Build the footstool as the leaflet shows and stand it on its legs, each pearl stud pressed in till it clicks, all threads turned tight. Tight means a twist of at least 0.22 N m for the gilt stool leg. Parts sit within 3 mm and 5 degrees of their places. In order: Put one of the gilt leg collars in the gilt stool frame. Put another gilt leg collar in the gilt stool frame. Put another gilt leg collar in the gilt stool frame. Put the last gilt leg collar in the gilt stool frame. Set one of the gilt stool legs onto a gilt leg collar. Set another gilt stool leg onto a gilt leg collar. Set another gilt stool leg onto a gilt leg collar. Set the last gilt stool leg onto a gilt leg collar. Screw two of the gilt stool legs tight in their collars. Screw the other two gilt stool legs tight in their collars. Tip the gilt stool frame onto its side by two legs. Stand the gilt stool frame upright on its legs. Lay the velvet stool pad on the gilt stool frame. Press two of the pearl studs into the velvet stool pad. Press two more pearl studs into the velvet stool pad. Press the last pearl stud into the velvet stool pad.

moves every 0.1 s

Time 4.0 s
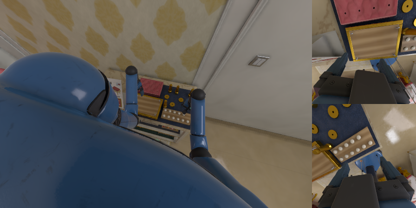C561 R557682334500600500583500444094e547644257 L458682381500600500583500444094e455649306

R498500500 L498501500
B501501503
R499501500 B503504512
B507508525
B510512536
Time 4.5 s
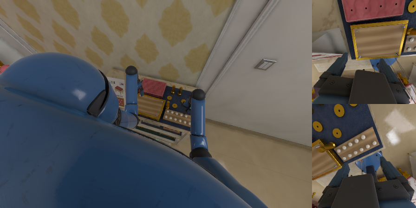C560 R556682335499600501583501444094e547644257 L457681382500600501583501444094e456649307

R496501503 B512515547
B514518556
B517521564
B518523569
B518525574
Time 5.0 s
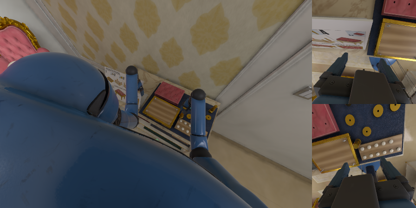C561 R558682334500600500583500444094e551644253 L459682381500600500583500444094e461649304

B518530577
B518529576
B518524573
B517520568
B516517561
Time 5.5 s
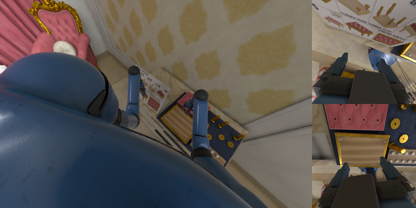C561 R563683333500600500582500443094e556644253 L464683381500600500583500444094e465649303

B514515554
B511513545
B508511535
B506508523
B503503510
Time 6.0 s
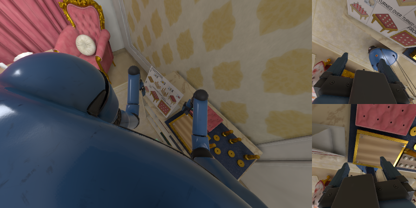C561 R563682333500600500583500444094e557644255 L464683381500600500583500444094e465649304

hold
hold
hold
hold
hold
